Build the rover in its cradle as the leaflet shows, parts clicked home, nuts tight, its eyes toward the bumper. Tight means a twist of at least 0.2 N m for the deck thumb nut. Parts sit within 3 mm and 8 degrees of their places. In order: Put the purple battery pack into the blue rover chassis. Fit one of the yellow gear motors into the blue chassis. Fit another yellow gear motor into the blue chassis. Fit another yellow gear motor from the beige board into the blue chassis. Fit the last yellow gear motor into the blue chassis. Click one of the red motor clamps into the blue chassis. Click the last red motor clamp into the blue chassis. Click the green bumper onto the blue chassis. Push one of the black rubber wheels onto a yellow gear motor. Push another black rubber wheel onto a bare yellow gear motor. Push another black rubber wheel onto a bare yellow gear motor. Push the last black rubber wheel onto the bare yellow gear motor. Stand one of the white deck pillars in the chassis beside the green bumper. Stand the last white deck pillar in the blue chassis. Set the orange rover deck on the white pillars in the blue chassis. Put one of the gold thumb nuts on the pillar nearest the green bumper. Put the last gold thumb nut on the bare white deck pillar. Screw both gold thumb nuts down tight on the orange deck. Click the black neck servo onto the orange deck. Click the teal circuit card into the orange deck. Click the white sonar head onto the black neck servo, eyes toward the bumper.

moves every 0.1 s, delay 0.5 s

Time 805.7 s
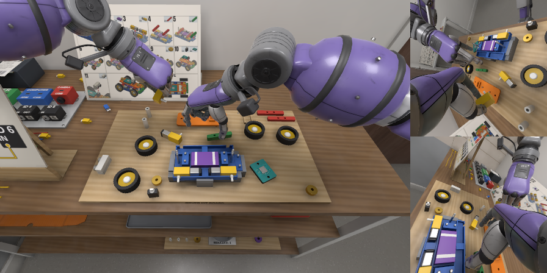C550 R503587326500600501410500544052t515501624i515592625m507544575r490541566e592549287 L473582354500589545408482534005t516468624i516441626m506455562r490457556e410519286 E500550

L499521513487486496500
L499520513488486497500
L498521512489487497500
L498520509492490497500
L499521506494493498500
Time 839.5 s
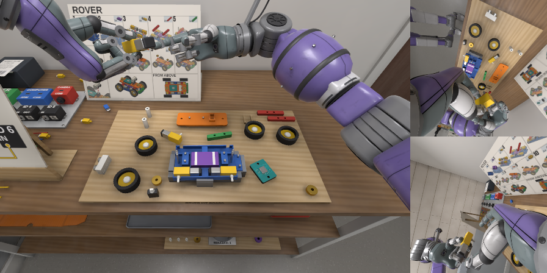C550 R487542340433480428427535558052t515501624i515592625m507544575r490541566e572556295 L474539328565520573485409539005t515468624i516440626m507455563r489458556e386517257 E500550

hold
R504496497505499498500
R507492494511497495500
R509493493515496493500 Lt502473489m500500499r500499499
R508500494516495492500
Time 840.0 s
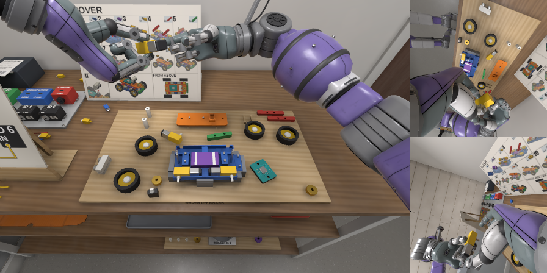C550 R487542340433480428427535558052t515501624i515592625m507544575r490541566e572556294 L477540331566520572486408538005t515468624i516440626m507455563r489458556e388516259 E500550

R507506495517495492500
R505511495518495492500 L500499501
R504514495517495493500 L499495506496496499500
R504515496517494493500 L499491511492491498500
R504516497517495492500 L499492514489488497500
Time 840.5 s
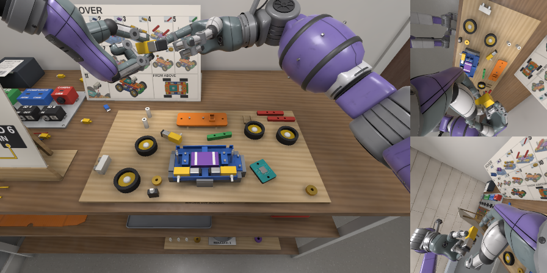C550 R491541337436500423426530561052t515501624i515592625m507544575r490541566e574551295 L477540331566520572486409538005t515467624i516440626m507455563r489457556e387516259 E500550

R504516496517495492500 L499495515487486496500
R503516496517495492500 L499503513487486496500
R503516495517495492500 L500510511487486497500
R503516495518495492500 L500517509487486497500
R503515495517495492500 L500519508488486496500e507497508
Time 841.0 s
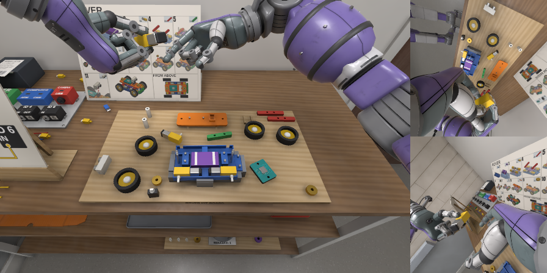C551 R493550335446533422424521562052t515501624i515592625m507544575r490541566e575548296 L476538335559526576479413545005t515467624i516440626m507455563r489457555e390514262 E500550

R503515495517495492500 L500521507487486496500
R503516495517495493500e510496497 L500520507487486496500
R504517494517495493500 L500522508487486497500
R504517494517495492500 L500521508487486497500
R503517494517495492500 L500522508487486496500
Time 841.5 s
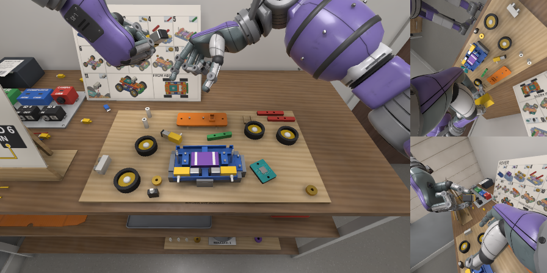C551 R496559333460563433421513560052t515501624i515592625m507544575r490541566e579547295 L475544340541541581461428557005t515467624i516440626m507455563r489457555e394512268 E500550

R503517494517495492500 L500521508487485496500
R503517494517495492500 L500522508487486496500
R504517493517495493500 L500521508487486496500
R504517493517495493500 L500521508487486497500e510503511
R505517493517495492500 L500521509487486497500e511502511
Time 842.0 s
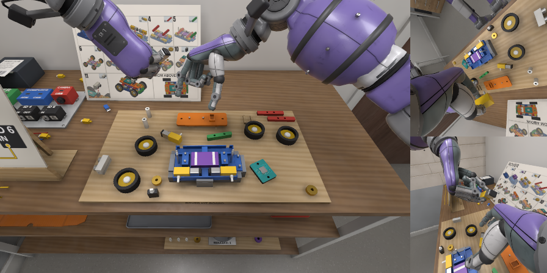C551 R498569331475585453417506555052t515501624i515592625m507544575r490541566e584546293 L475556345524558578441445559005t515467624i516440626m507455563r489457555e398513273 E500550

R505516492517495492500 L500521509488486496500
R505517492516495493500 L499522508488486496500
R503518494513496495500 L499521509487486496500
R502518496508498497500 L500521509487486497500
R501513498504499498500 L500521509487486497500
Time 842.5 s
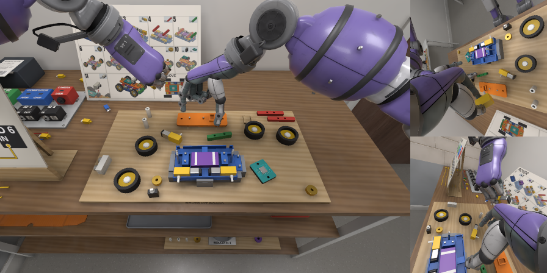C550 R501579328491598481413501549052t515501624i515592625m507544575r490541566e589547290 L474568349509575566423463553005t515467624i516440626m507455563r489457555e403515279 E500550

L499521509487486496500
L499522509487486496500e512510510
Re501496501 L499522510488486496500e514509510
L499521511488486497500
L498521512487486497500
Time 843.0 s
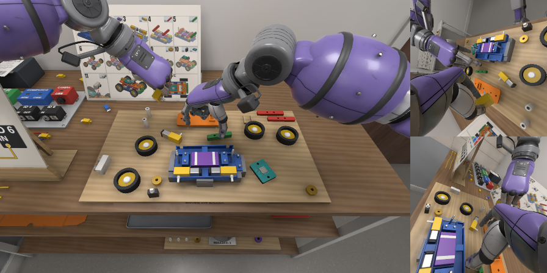C551 R503587326500600500410500544052t515501624i515592625m507544575r490541566e592549287 L474579352500588548410480538005t515467624i516440626m507455563r489457555e409520285 E500550

L498522512487486496500
L498521512488486496500
L498521512488486496500
L498520512488487497500
L498522510490489498500
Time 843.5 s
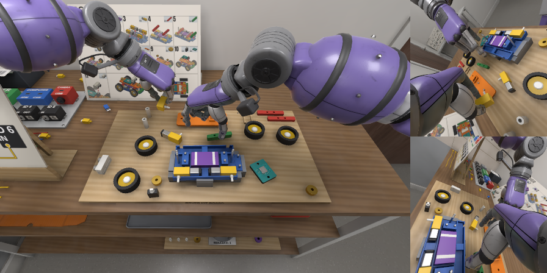C550 R503587326500600500410500544052t515501624i515592625m507544575r490541566e593548288 L473591357497597525402493517005t514467624i516440626m507455563r489457555e416526290 E500550

L500520507494493499500t504473489
L500513503498497499500
hold
hold
hold
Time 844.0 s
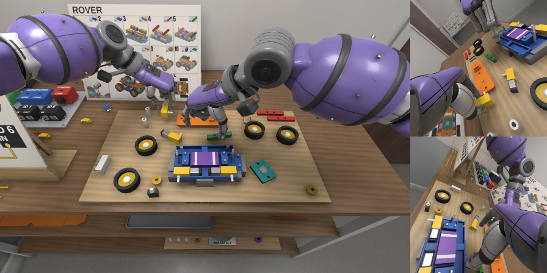C550 R503587326500600500410500544052t515501624i515592625m507544575r490541566e593548288 L472601362500600504400500496005t514467624i516440626m507455563r489457555e424534294 E500550

L502489499500496501500
L504478496500492500500e483479496
L506475493500487500500e477473492
L508479490500483500500e475473488
L507484488500480500500e476474487
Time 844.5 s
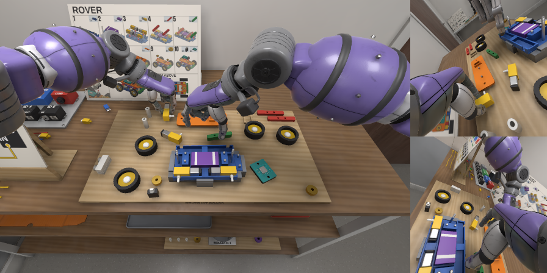C550 R503587326500600500410500544052t515501624i515592625m507544575r490541566e593548288 L472606363501600501400501491005t515468624i516440626m507455563r489457555e428539296 E500550

L502486487500480499500e478473486
L495490486500480499500e479474485
Re500500500 L489492486500480499500e482474485
L485496485500480499500e482476483
L482497485500480499500e482482483
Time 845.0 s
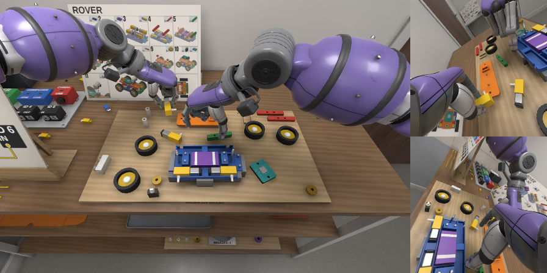C550 R503587326500600500410500544052t515501624i515592625m507544575r490541566e593548288 L475596359500600501406500467005t515468624i516440626m507455563r489457555e418527291 E500550

L480498485500480500500e483483482
L481498486499480500500e486486484
L481499486499480500500e485492484
L481502487500480500500e482504484
L480505490500480500500e480513484
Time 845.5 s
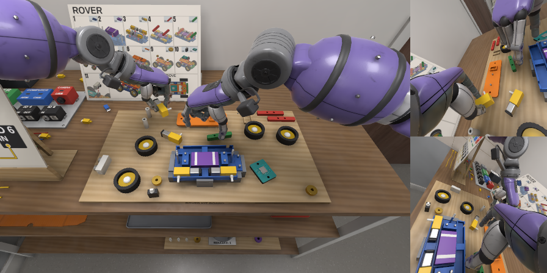C551 R503587326500600500410500544052t515501624i515592625m507544575r490541566e593548288 L469592352501600502423502436005t515468624i516440626m507455563r489457555e408515283 E500550

L480508492500479500500e480522485
L480510494500479500500e481527486
L480511494500480500500e485524488
L479512495500480500500e491514492
L479514494500480500500
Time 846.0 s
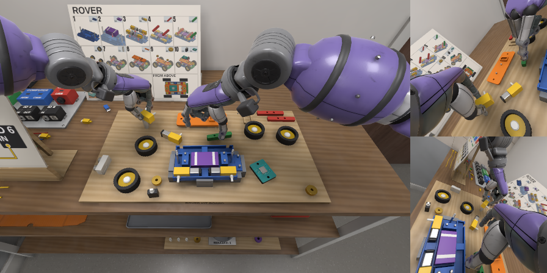C550 R503587326500600500410500544052t515501624i515592625m507544575r490541566e593548288 L459593345501600502451502413005t515468624i516440626m507455563r489457555e399513274 E500550

L480512495501480500500
L481513494500481500500
L485515496500485500500
L490517497500490501500
L495512498500495501500
